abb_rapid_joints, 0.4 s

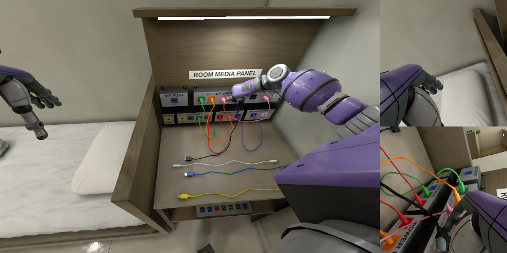R joints 43 73 -20 78 105 -52 -98, 530 -493 1000, 55 -26 -80, 38 92 -4, 6, tips 22 33 107, 18 62 108, 6 45 62, -10 44 55. L joints 98 45 -50 122 63 -108 61, 467 153 1187, 0 0 -100, -100 0 0, 96, tips 15 12 123, 21 -106 124, 4 -106 125, -13 -107 122. Torso joints 483. Base. Head -27 46. Camera 130 -35 1375, 62 -31 -72, -45 -89 0
T_ROB_R: MoveAbsJ [42.9,72.6,-20.0,77.9,105.3,-52.1,-97.9], vmax, fine, tool0;
T_ROB_R: g_MoveTo 6.3;
T_ROB_R: Set_thumb [21.9,32.6,106.8];
T_ROB_R: Set_index [17.8,62.4,108.4];
T_ROB_R: Set_middle [6.5,45.3,62.4];
T_ROB_R: Set_ring [-10.0,43.8,55.5];
T_ROB_L: MoveAbsJ [98.2,45.0,-49.6,121.6,63.1,-107.6,60.6], vmax, fine, tool0;
T_ROB_L: g_MoveTo 96.0;
T_ROB_L: Set_thumb [15.1,12.0,123.1];
T_ROB_L: Set_index [21.1,-105.7,124.2];
T_ROB_L: Set_middle [4.0,-106.2,125.3];
T_ROB_L: Set_ring [-12.5,-106.9,121.5];
Set_torso [482.8];
Set_base [0.0,0.0,0.0];
Set_head [-26.8,45.8];

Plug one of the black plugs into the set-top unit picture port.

T_ROB_R: MoveAbsJ [46.5,72.0,-22.6,78.1,99.3,-53.3,-95.2], vmax, fine, tool0;
T_ROB_R: g_MoveTo 0.0;
T_ROB_R: Set_thumb [18.7,58.7,88.8];
T_ROB_R: Set_index [24.8,33.6,86.0];
T_ROB_R: Set_middle [6.5,45.5,62.1];
T_ROB_R: Set_ring [-10.0,43.7,55.5];
T_ROB_L: MoveAbsJ [98.3,44.7,-49.8,121.3,62.9,-107.6,60.6], vmax, fine, tool0;
